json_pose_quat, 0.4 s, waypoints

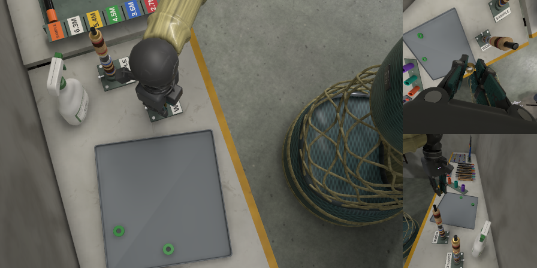R 731 126 318, 0 1 -100, -42 -91 -1, 19. Camera 642 452 1371, -1 -24 -97, -100 -8 2
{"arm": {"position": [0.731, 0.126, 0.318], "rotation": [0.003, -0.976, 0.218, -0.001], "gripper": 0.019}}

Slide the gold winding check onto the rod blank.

{"arm": {"position": [0.759, 0.050, 0.338], "rotation": [0.001, -0.976, 0.219, 0.000], "gripper": 0.015}}
